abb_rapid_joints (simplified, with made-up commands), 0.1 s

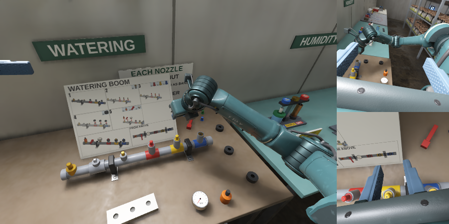R joints 49 39 -43 109 -140 87 39, 557 -198 176, 58 7 -81, 12 -99 0, 34. L joints 42 28 5 116 -59 88 -23, 362 141 449, -8 -99 -7, -100 8 0, 110. Torso joints 457. Base. Camera 113 -24 549, 77 -22 -60, -28 -96 0
T_ROB_R: MoveAbsJ [48.8,39.2,-43.3,108.6,-140.1,87.1,39.1], v10, fine, tool0;
T_ROB_R: g_MoveTo 34.3;
T_ROB_L: MoveAbsJ [42.4,28.3,5.4,115.6,-59.4,87.9,-22.9], v10, fine, tool0;
T_ROB_L: g_MoveTo 110.0;
Set_torso [456.8];
Set_base [0.0,0.0,0.0];

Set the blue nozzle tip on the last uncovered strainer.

T_ROB_R: MoveAbsJ [48.4,41.8,-41.6,101.9,-139.6,82.7,36.6], v400, fine, tool0;
Set_base [0.2,0.0,0.0];
